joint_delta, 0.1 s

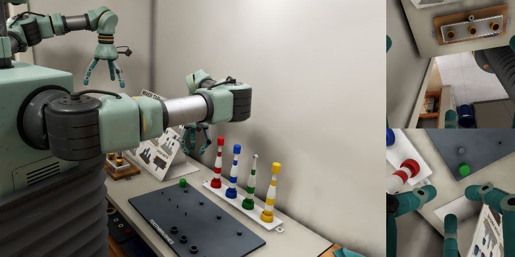R joints 93 28 -95 82 -120 105 102, 572 -157 161, 0 0 -100, -14 99 0, 41, tips 0 -28 147, 24 14 146, -25 14 146. L joints 114 35 -101 71 -116 123 -98, 576 272 337, 0 0 -100, 0 -100 0, 142, tips 0 82 147, 71 -41 147, -71 -41 147. Torso joints 376. Base. Camera -285 -644 593, 81 47 -34, 52 -85 7

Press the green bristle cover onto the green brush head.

R423488500529460441574500t500500500i500500500m500499499 L500500500501500500501500 B500500500
